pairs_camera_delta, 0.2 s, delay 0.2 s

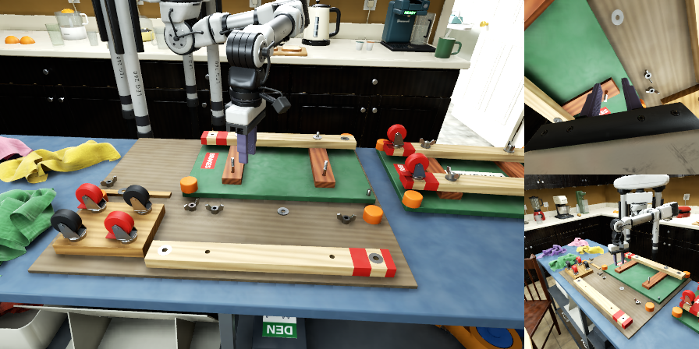R -34 -48 711, -2 84 53, -34 50 -80, 36. Base. Camera 1263, 2 -84 -54

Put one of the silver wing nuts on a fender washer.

position x=-64 y=+45 z=-49 rotation rx=+0.3 ry=+3.1 rz=+2.0
